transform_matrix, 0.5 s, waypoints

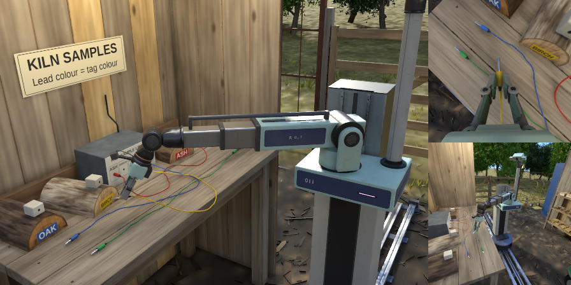R 566 -588 985, 36 -35 -86, -71 -71 -1, 13. Base. Camera 1427 409 1680, -76 -53 -37, -56 83 -4
matrix: 0.609 -0.706 0.362 0.566 -0.612 -0.708 -0.352 -0.588 0.505 -0.007 -0.863 0.985; gripper: 0.013
base: 0.000 0.000 0.000

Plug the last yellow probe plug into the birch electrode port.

matrix: 0.244 -0.959 0.140 0.509 -0.828 -0.282 -0.485 -0.663 0.505 0.002 -0.863 0.983; gripper: 0.000
